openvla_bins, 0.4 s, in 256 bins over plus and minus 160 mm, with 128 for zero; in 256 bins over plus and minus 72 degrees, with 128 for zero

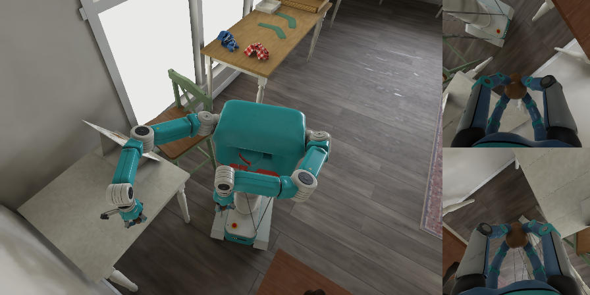R -339 282 989, -2 61 80, 34 -74 57, 28, tips 0 -20 122, 21 0 122, 0 22 122, -21 0 122. L 9 238 1031, -1 61 79, 82 46 -34, 27, tips 0 20 122, 21 0 122, 0 -21 122, -20 0 122. Base. Camera 1302, 1 -62 -78

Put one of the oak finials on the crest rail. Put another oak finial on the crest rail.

128 127 128 128 128 128 28 128 128 128 128 128 128 128 128 128 128 128 128 128 128 128 128 128 128 26 128 128 128 128 128 128 128 128 128 128 128 128 91 129 127
